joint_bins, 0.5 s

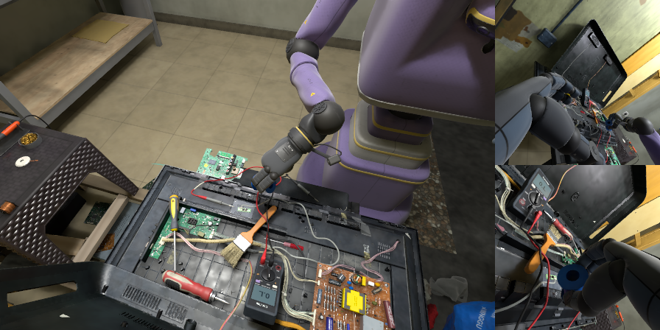R joints 10 26 -16 105 -26 -76 50, 496 -391 130, 9 -39 -92, 84 -47 28, 22, tips 16 21 105, 26 59 106, 7 59 106. L joints 10 51 -54 115 27 13 95, 355 89 220, -5 -100 -3, -100 5 8, 83, tips 17 11 104, 26 -92 107, 7 -92 107. Torso joints 276. Camera 809 -344 626, -57 -17 -81, -28 96 0

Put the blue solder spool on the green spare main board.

91 131 176 141 143 154 179 22 128 128 128 128 128 128 128 128 128 128 128 128 128 128 128 128 255 128 128 128 128 128 128 128 128 128 128
